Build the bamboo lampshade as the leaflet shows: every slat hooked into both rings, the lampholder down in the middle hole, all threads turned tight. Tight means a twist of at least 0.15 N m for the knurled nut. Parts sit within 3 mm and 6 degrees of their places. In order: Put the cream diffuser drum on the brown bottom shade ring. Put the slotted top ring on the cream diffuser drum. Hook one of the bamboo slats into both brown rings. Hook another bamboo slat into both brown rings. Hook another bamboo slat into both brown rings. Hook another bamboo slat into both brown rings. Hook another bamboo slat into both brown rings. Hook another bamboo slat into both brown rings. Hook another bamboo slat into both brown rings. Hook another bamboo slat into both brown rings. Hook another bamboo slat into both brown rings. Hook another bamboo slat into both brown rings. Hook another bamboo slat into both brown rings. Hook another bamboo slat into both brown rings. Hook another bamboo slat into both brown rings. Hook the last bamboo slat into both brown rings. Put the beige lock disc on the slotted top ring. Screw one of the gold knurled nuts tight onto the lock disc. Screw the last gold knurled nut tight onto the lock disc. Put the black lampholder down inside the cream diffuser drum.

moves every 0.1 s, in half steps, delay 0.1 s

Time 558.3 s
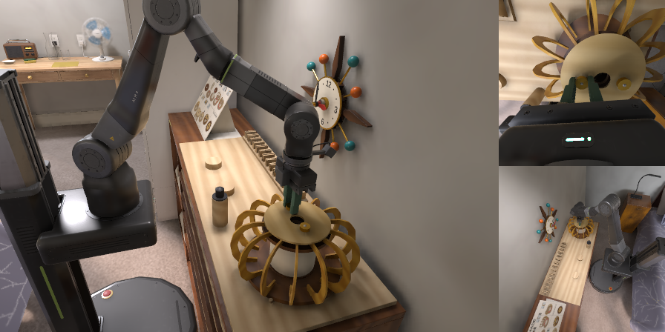C530 R532623410500600500534500406022e461511436

R498500502500604500500
R498500502500604500500
R498500500500604500500
R498500500500604500500
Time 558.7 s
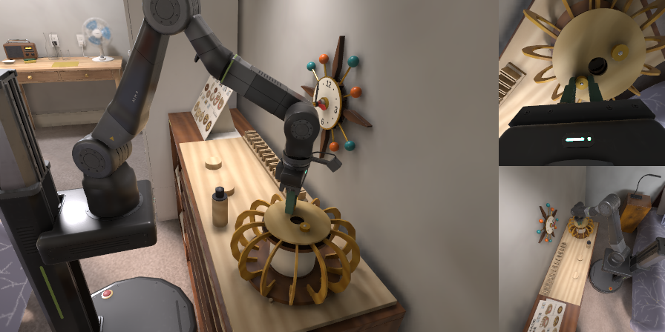C530 R532623410500600500457500409022e461511436

R498500500500604500500
R498500500500606500500
R498500500500606500500
R498500500500604500500
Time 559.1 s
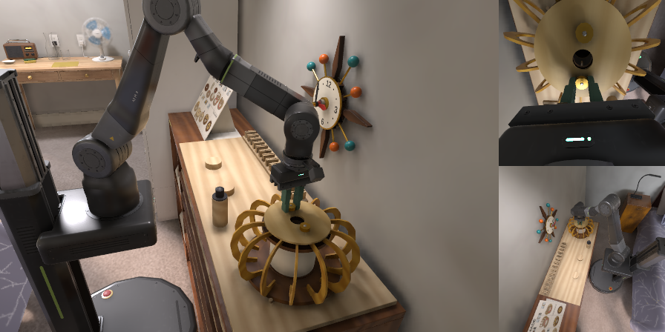C530 R532623410500600500406500466022e461511436

R498500500500604500500
R498500500500604500500
R498500500500604500500
R498500500500604500500
